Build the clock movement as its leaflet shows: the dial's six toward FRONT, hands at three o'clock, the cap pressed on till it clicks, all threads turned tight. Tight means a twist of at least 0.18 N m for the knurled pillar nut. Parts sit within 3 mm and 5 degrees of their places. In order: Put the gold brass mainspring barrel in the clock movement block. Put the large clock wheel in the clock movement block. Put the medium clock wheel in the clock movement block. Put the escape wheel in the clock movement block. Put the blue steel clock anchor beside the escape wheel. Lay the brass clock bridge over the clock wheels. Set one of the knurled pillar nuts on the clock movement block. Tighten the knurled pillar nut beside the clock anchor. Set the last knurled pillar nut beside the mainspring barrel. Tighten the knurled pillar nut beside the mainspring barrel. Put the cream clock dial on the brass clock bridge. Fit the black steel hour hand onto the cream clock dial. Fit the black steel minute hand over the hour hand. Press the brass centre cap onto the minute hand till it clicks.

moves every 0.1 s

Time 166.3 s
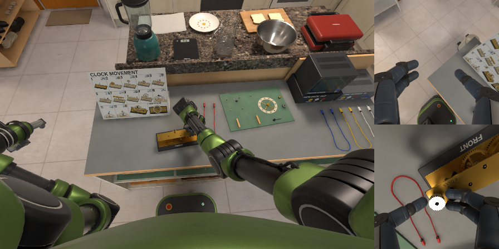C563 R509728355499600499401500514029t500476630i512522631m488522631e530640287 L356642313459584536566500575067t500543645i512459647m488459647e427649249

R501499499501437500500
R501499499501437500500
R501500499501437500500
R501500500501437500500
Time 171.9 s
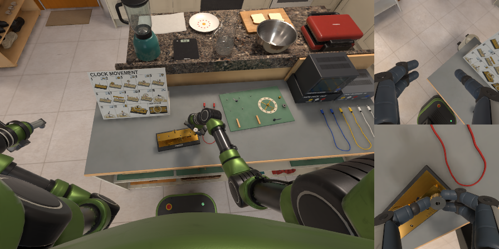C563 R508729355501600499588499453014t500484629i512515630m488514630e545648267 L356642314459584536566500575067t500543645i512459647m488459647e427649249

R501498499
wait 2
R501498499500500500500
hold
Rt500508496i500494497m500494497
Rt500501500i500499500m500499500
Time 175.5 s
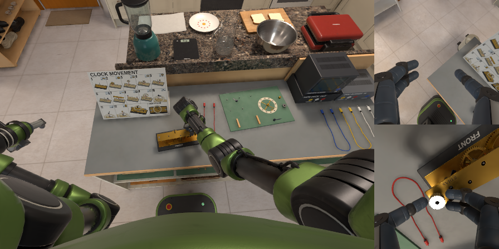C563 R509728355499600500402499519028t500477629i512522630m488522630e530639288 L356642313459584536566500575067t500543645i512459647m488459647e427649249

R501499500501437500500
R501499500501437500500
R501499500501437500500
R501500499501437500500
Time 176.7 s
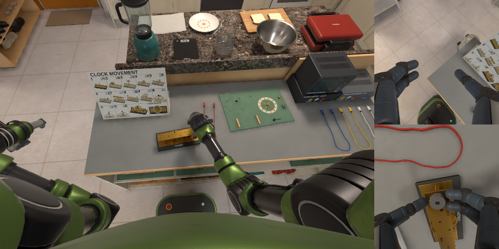C563 R508728356500600500510500400028t500477629i512522630m488522630e544649262 L356642314459584536566500575067t500543645i512459647m488459647e427649249

R500499499500500500500
hold
hold
Rt500503500i500497500m500497500
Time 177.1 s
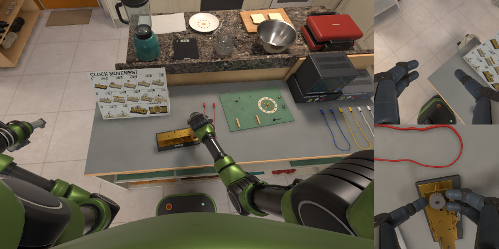C563 R508728356500600500510500400028t500477629i512522630m488522630e544649262 L356642314459584536566500575067t500543645i512459647m488459647e427649249

Rt500505500i500496500m500495500
hold
Rt500505500i500496500m500495500
Rt500505500i500496500m500495500
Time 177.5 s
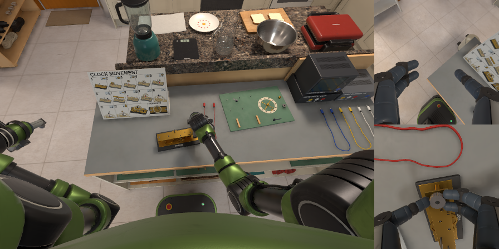C563 R508728356500600500510500400020t500481629i512519630m488517630e544649262 L356642314459584536566500575067t500543645i512459647m488459647e427649249

Rt500499500i500496500
Rt500502499i500499500m500499500
Rt500507496i500496498m500496498
Rt500513492i500493496m500493496
Rt500514491i500491495m500491495
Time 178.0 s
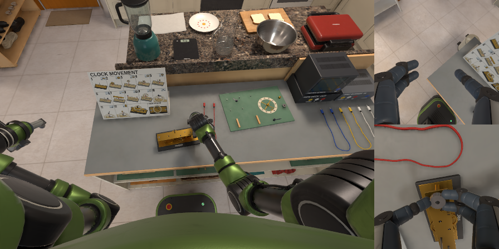C563 R508728356500600500510500400015t500484628i512516630m488515630e544649262 L356642314459584536566500575067t500543645i512459647m488459647e427649249

R501499499500502500500t500513492
R501499498500517500500i500491496m500491496
R502499498500535500500
R502499498500550500500
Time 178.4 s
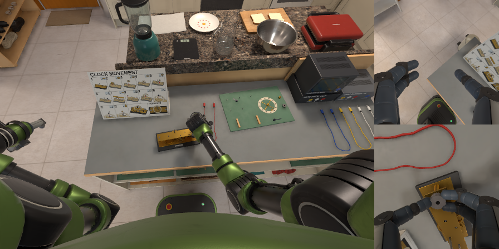C563 R508728356500600499492499400014t500484628i512516629m488514630e543649263 L356642313459584536566500575067t500543645i512459647m488459647e427649249

R502499498500558500500
R501499498501562500500
R501499498501564499500
R501499498500564499500
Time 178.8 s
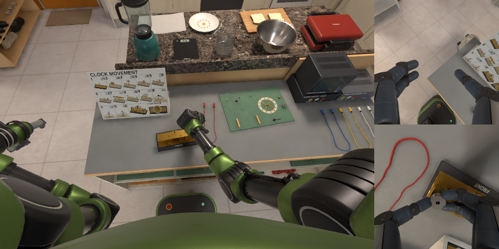C563 R509728356499600500421499438014t500484628i512516629m488514630e537646272 L356642313459584536566500575067t500543645i512459647m488459647e427649249

R501499498500564499500
R501499498500564499500
R500498498499564499500
R500498498499563499500
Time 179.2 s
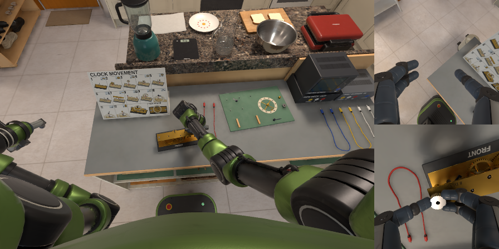C563 R509728356499600501401499511014t500484628i512516629m488514630e531641285 L356642314459584536566500575067t500543645i512459647m488459647e427649249

R500498498499563500500
R500498498499563500500
R500498498499564500500
R499498498498564500500
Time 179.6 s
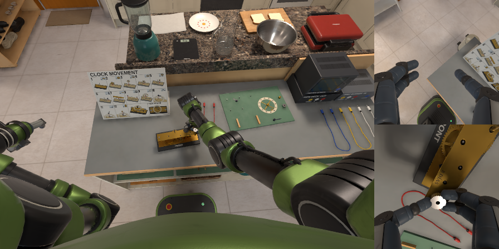C563 R509728355500600501437499578014t500484628i512516629m488514630e529635296 L356642313459584536566500575067t500543645i512459647m488459647e427649249

R499498499498564500500
R499498499499564501500
R499498499499564501500
R499498500499564501500
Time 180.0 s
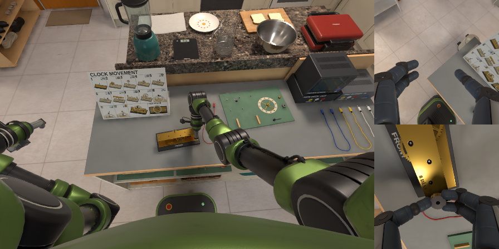C563 R508728355500600501500499600014t500484628i512516629m488514630e533635298 L356642313459584536566500575067t500543645i512459647m488459647e427649249

R500499500499563501500
R500499500500563501500
R500498500500563501500
R500498501500563501500
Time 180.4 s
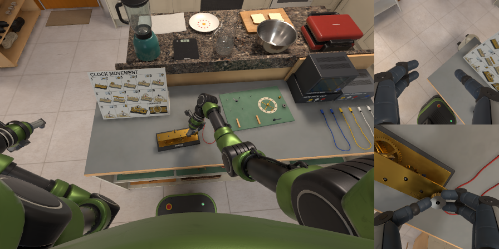C563 R508728355501600500577499564014t500484628i512516629m488514630e540641289 L356642314459584536566500575067t500543645i512459647m488459647e427649249

R500498501500563501500
R501498501500563501500t500512494m500491495
R501498500501563501500
R501499500501563501500
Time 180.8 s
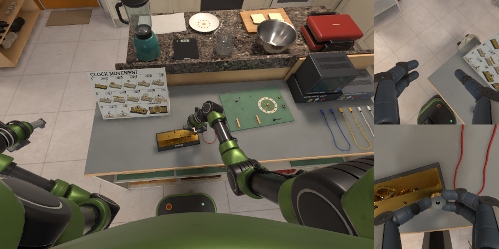C563 R508728355501600499600499492014t500484628i512515629m488514630e544646276 L356642314459584536566500575067t500543645i512459647m488459647e427649249

R502499500501563500500
R501498500501549501500
R501498500501528501500
hold
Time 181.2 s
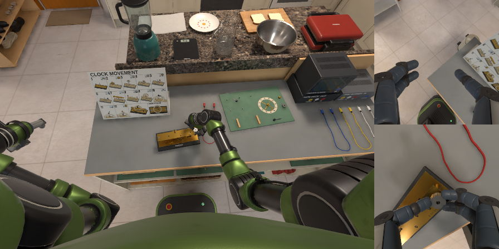C563 R508728356500600499582500443014t500484629i512516630m488514630e546648266 L356642314459584536566500575067t500543645i512459647m488459647e427649249

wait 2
Rt500511494
Rt500505497i500496498m500495498
Rt500499500i500500501m500500501
Rt500498500i500502500m500502500
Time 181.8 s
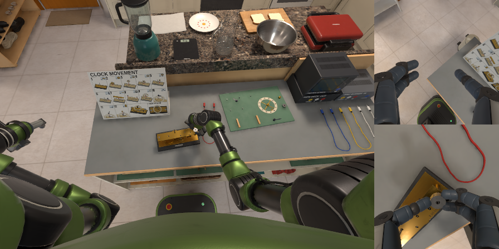C563 R508728356500600500581500442016t500483629i512517630m488515631e546649266 L356642314459584536566500575067t500543645i512459647m488459647e427649249

Rt500497500i500503500m500503500
Rt500497499i500504499m500504499
Rt500495500i500505500m500505500
Ri500503500m500505500
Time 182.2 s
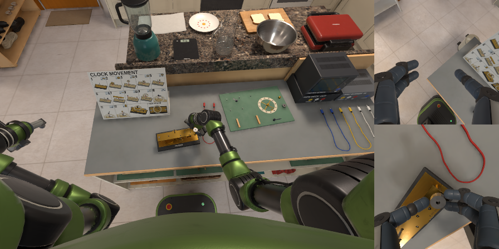C563 R508728356500600500581500442025t500479629i512521630m488520630e545649266 L356642314459584536566500575067t500543645i512459647m488459647e427649249

hold
R501500498500487500500
R501500498500466500500
R501500499500449500500
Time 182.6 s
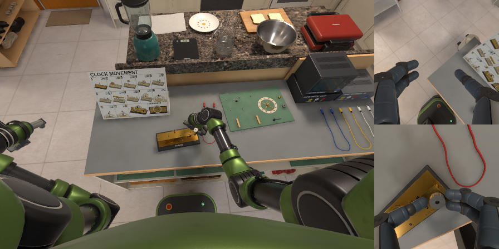C563 R508728356500600500593500463028t500477629i512522630m488523630e545648268 L356642314459584536566500575067t500543645i512459647m488459647e427649249

R500500499500440500500
R500499499500438501500
R500498499500437501500
R501498498499437500500
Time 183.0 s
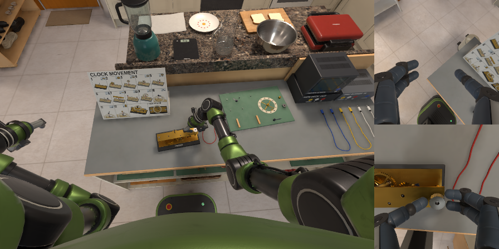C563 R508728355500600501593500537028t500477629i512522630m488523631e543645280 L356642314459584536566500575067t500543645i512459647m488459647e427649249

R501499498499437500500
R501499498499437500500
R501499498499437500500
R501499498499437499500
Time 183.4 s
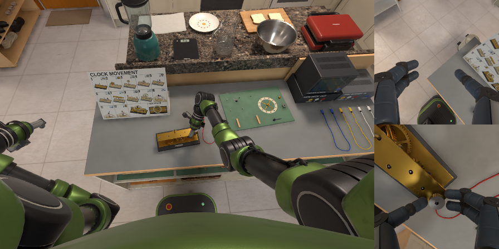C563 R508728355499600501549500587028t500477629i512522630m488523631e538638293 L356642313459584536566500575067t500543645i512459647m488459647e427649249

R501499498499437499500
R501498498500437499500
R502498498500437499500
R502499498500437499500
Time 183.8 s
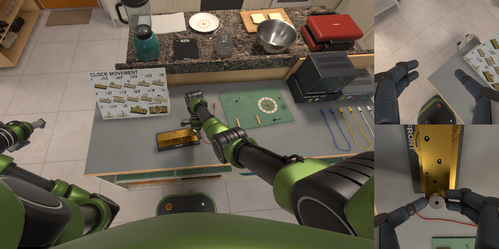C563 R509728355499600501474499597028t500477629i512522630m488523631e532634299 L356642313459584536566500575067t500543645i512459647m488459647e427649248

R502499499500437499500
R501499499500437499500
R501499499501438499500
R501499499501438499500
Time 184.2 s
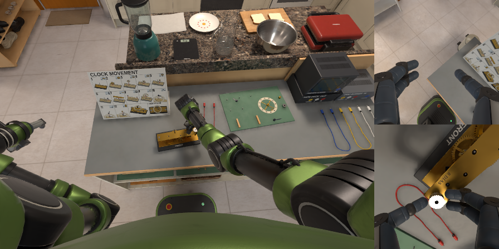C563 R509728355499600500409499542028t500477629i512522630m488523631e529636293 L356642313459584536566500575067t500543645i512459647m488459647e427649248

R502499499501437499500
R501499499501437499500
R501499499501437500500
R501500499501437500500
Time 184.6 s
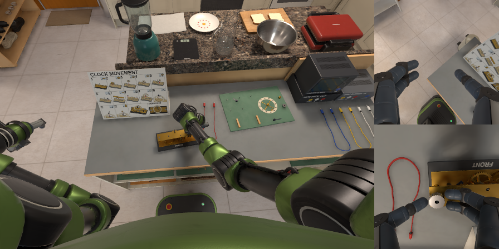C563 R509728356499600499406499467028t500477629i512522630m488523631e532643281 L356642314459584536566500575067t500543645i512459647m488459647e427649249

R501500500501437500500
R501500500501437500500
R501499500501438501500
R501499499501439501500
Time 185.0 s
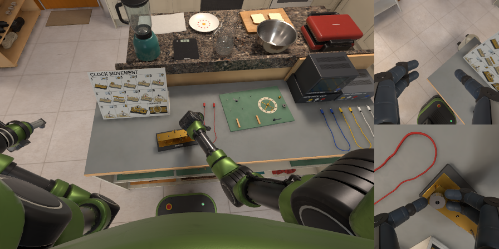C563 R509728356500600498456498410028t500477629i512522630m488523631e539647269 L356642314459584536566500575067t500543645i512459647m488459647e427649249

R500499500502442501500
R500499500502451501500
R500499501502470501500
hold
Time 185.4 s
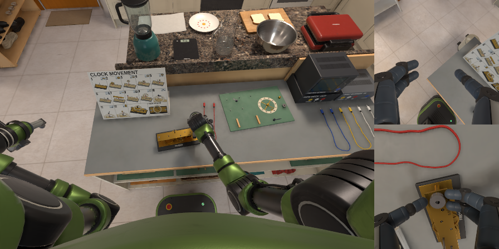C563 R508728356501600500507500400028t500477629i512522630m488523631e544649263 L356642314459584536566500575067t500543645i512459647m488459647e427649249

hold
hold
R501500499500500501500
hold
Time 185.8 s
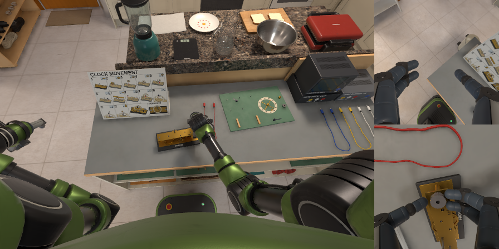C563 R508728356500600500508500400028t500477629i512522630m488523631e544649263 L356642314459584536566500575067t500543645i512459647m488459647e427649249

hold
R501499499
Rt500504500i500496500m500495500
hold
Rt500505500m500495500
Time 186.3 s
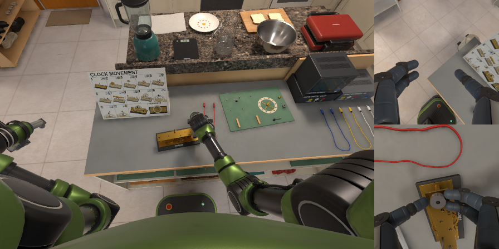C563 R508728356500600500508500400023t500479629i512519630m488520631e544649262 L356642314459584536566500575067t500543645i512459647m488459647e427649249

Rt500505500i500496500m500495500
Rt500504500i500496500m500495500
Rt500499500i500500501m500498500
Rt500504498i500498499m500497498
Rt500509494i500494496m500494496
